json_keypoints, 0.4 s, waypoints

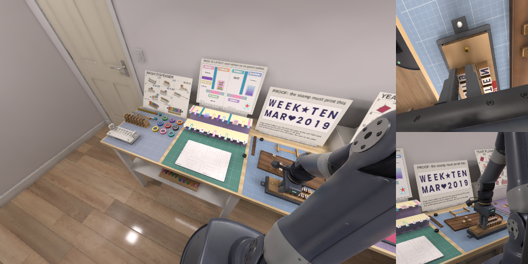R 382 -108 43, 0 0 -100, 100 -2 0, 14. Base. Camera 16 181 686, 65 24 -72, 35 -94 0
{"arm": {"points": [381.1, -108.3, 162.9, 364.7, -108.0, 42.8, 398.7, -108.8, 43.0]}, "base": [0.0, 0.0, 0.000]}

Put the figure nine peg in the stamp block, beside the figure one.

{"arm": {"points": [381.5, -108.0, 161.6, 357.6, -107.7, 41.5, 406.6, -108.7, 41.7]}, "base": [0.0, 0.2, 0.000]}
